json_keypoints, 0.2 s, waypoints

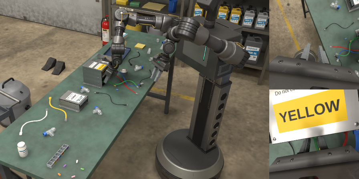R 549 -390 41, 22 -32 -92, -82 -57 0, 27. L 412 -37 204, 43 -1 -90, -2 -100 0, 27. Base. Camera 1348 1101 1142, -47 -67 -57, -83 56 3
{"right": {"points": [522.9, -352.1, 151.6, 568.0, -377.0, 40.8, 529.4, -403.6, 40.9]}, "left": {"points": [360.7, -36.2, 312.2, 411.3, -60.9, 203.7, 412.3, -14.0, 203.6]}, "base": [0.0, 0.0, 0.000]}

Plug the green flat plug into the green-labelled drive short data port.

{"right": {"points": [520.8, -348.7, 155.6, 565.5, -373.5, 44.5, 526.8, -400.1, 44.8]}, "left": {"points": [360.5, -36.2, 312.2, 411.2, -60.9, 203.7, 412.2, -14.0, 203.6]}}
